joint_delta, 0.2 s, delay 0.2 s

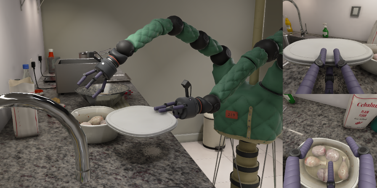R joints 12 54 -6 60 128 -22 8, 855 -423 191, 73 -26 -63, 1 -92 39, 82. L joints -11 48 53 35 163 42 23, 828 -84 148, 92 -39 4, -36 -79 50, 20. Torso joints 264. Camera 1681 467 466, -78 -58 -24, -59 81 -1

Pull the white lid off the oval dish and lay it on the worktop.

R490483529546465485557518 L525541478500510417485482
